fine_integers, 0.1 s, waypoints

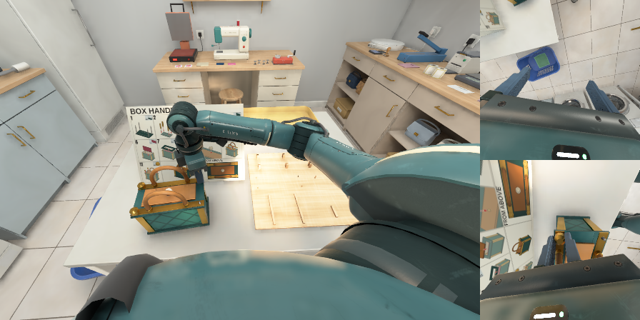R 461 -93 150, 0 0 -100, -100 9 0, 19. L 475 377 426, 0 0 -100, -61 79 0, 110. Base. Head -29 46. Camera 100 -39 576, 61 -34 -72, -49 -87 0
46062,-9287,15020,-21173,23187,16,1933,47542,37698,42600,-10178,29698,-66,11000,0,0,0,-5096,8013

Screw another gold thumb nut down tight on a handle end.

46021,-9258,15040,-21173,23187,16,2733,47567,37698,42580,-10009,29740,-26,11000,17,3,3,-5078,8010
